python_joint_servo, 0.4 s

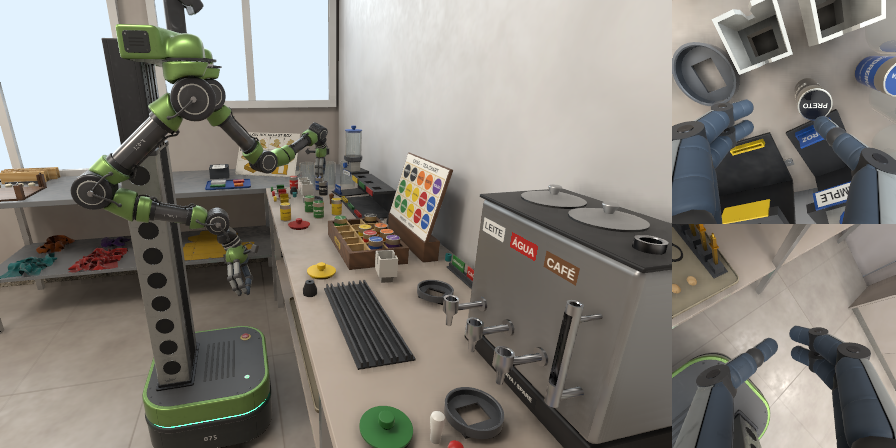R joints -4 -56 130 -3 -49 115, 175 -303 741, 14 -61 -78, -50 -72 48, 12, tips 0 -15 146, 12 14 147, -12 14 147. L joints 30 34 80 -22 -81 -148, 605 566 911, -1 -1 -100, 42 91 -1, 61, tips 0 40 145, 12 -38 146, -12 -39 147. Torso joints 577. Base. Camera 202 -1442 1358, 22 92 -34, 97 -23 0
right.servo_j([-0.074, -0.980, 2.273, -0.045, -0.854, 1.999])
right.gripper.move(0.012)
right.move_thumb(0.000, -0.015, 0.146)
right.move_index(0.012, 0.014, 0.147)
right.move_middle(-0.012, 0.014, 0.147)
left.servo_j([0.517, 0.598, 1.396, -0.386, -1.414, -2.578])
left.gripper.move(0.061)
left.move_thumb(0.000, 0.040, 0.145)
left.move_index(0.012, -0.038, 0.146)
left.move_middle(-0.012, -0.039, 0.147)
torso.move(0.577)
base.move(0.000, 0.000, 0.000)

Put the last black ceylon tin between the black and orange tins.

right.servo_j([-0.072, -0.981, 2.273, -0.044, -0.853, 1.997])
right.move_thumb(0.000, -0.015, 0.145)
right.move_index(0.012, 0.013, 0.147)
left.servo_j([0.551, 0.685, 1.192, -0.401, -1.298, -2.524])
left.gripper.move(0.062)
left.move_index(0.012, -0.040, 0.146)
